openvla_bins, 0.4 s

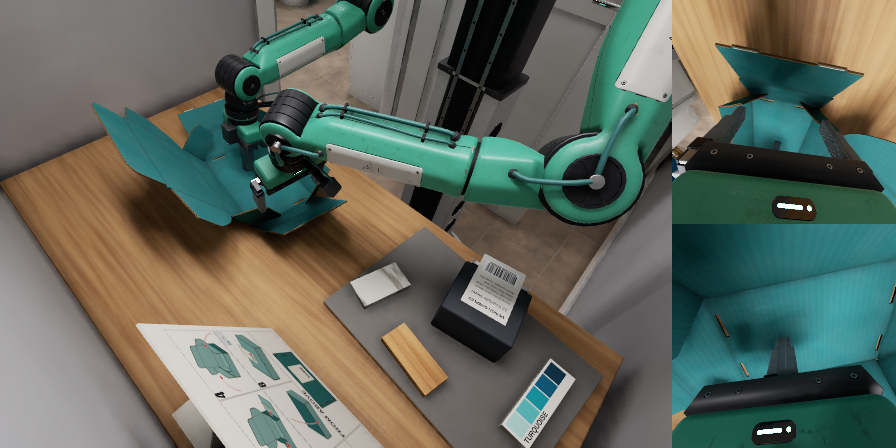R -206 -138 891, -8 70 71, 60 60 -53, 0. L -90 -64 730, -13 38 92, -81 49 -31, 110. Base. Camera 642, 6 -62 -78

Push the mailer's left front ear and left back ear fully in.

128 128 128 128 128 128 0 136 126 139 127 133 136 255 128 128 128
